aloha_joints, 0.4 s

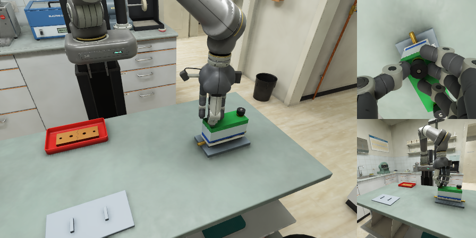R joints -14 46 22 80 -36 68 -135, 633 300 134, 0 0 -100, -91 42 0, 22, tips 0 -20 174, 30 13 175, 0 25 178, -30 13 175. Torso joints 837. Base. Camera 1121 -7 545, -74 30 -60, 36 93 2
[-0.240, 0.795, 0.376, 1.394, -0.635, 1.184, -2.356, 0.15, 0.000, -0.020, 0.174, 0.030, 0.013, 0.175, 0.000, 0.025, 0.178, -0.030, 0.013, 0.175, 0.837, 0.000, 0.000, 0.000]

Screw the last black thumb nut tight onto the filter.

[-0.334, 0.771, 0.233, 1.401, -0.513, 1.166, -1.685, 0.05, 0.000, -0.013, 0.172, 0.030, 0.017, 0.176, 0.000, 0.016, 0.176, -0.030, 0.017, 0.176, 0.837, 0.000, 0.000, 0.000]
